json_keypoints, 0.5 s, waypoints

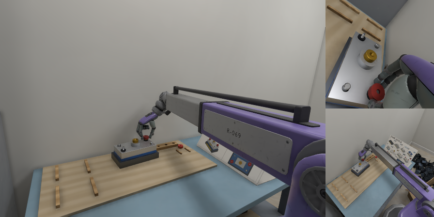R 836 136 105, 0 0 -100, 2 100 0, 28, tips 15 26 122, 23 69 123, 7 68 123, -9 31 78, -18 32 70. Base. Camera -63 308 473, 94 -27 -23, -27 -96 4
{"arm": {"points": [836.0, 136.4, 225.1, 835.2, 112.2, 105.1, 836.0, 160.2, 105.1], "thumb": [14.8, 25.5, 122.0], "index": [23.4, 69.3, 122.6], "middle": [6.5, 67.8, 122.8], "ring": [-8.9, 31.3, 78.2], "little": [-18.3, 32.2, 69.9]}, "base": [0.0, 0.0, 0.000]}

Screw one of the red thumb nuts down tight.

{"arm": {"points": [835.8, 137.3, 225.3, 827.9, 114.7, 105.4, 844.0, 158.7, 105.2], "thumb": [15.3, 26.0, 121.4], "index": [23.4, 65.4, 122.6], "middle": [6.3, 66.2, 122.6], "ring": [-8.9, 31.1, 77.5], "little": [-18.1, 32.8, 71.0]}}
